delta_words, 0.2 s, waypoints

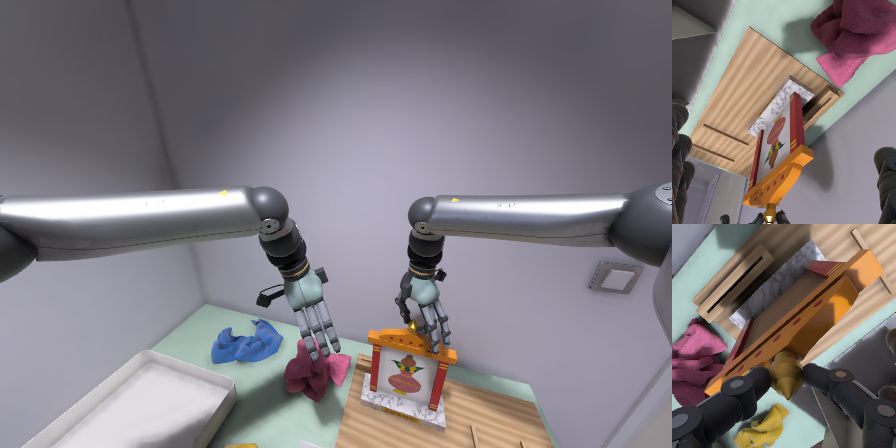R 200 451 448, -2 100 -5, 57 -3 -82, 19, tips 0 -18 144, 23 78 145, 0 19 146, -23 78 145. L -39 397 399, 28 96 7, -22 -1 97, 126, tips 0 76 145, 23 -74 147, 0 -74 147, -23 -74 147. Base. Camera 783, 0 36 93, 100 0 0

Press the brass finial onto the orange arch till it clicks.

R right 0 open 1t500499500i500500500m500501500r500501500 L away 1 tipaway 0 B500500500
